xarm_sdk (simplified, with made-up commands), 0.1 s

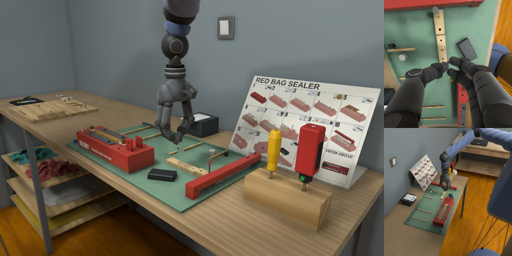R 688 -210 119, 0 0 -100, -100 -7 0, 0, tips 0 -10 176, 15 12 178, -15 9 177. Camera 260 -917 406, 54 79 -30, 82 -57 0
arm.set_servo_cartesian([688.5, -209.6, 119.4, 179.8, 0.0, -86.1])
arm.set_gripper_position(0)
arm.move_thumb(0.0, -9.6, 175.9)
arm.move_index(15.2, 11.8, 177.5)
arm.move_middle(-15.2, 8.6, 177.2)

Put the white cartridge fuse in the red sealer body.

arm.set_servo_cartesian([667.4, -165.3, 124.8, 179.6, 0.0, -90.2])
arm.move_thumb(0.0, -8.6, 175.5)
arm.move_index(15.2, 10.4, 177.0)
arm.move_middle(-15.2, 8.7, 177.2)
